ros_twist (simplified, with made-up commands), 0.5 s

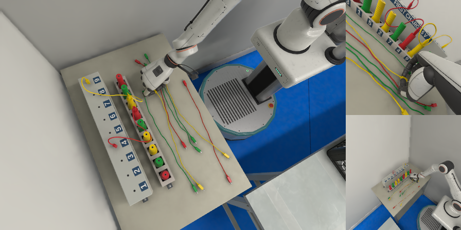R 690 -106 4, 6 -8 -100, 99 13 5, 0, tips 25 52 154, 27 79 156, 9 63 90, -14 59 80, -31 59 72. Base. Camera 849 273 891, -20 -25 -95, -89 45 7

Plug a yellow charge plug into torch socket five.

twist: {linear: {x: -0.003, y: 0.081, z: 0.158}, angular: {x: 0.51, y: -0.33, z: -0.51}}
gripper: {position: 0.000}
thumb: {thumb_x: 0.000, thumb_y: 0.000, thumb_z: 0.000}
index: {index_x: -0.001, index_y: -0.002, index_z: -0.002}
middle: {middle_x: 0.000, middle_y: 0.001, middle_z: -0.002}
ring: {ring_x: 0.000, ring_y: 0.003, ring_z: -0.001}
little: {little_x: 0.000, little_y: 0.000, little_z: 0.000}
cmd_vel: {linear: {x: 0.000, y: 0.000}, angular: {z: 0.000}}
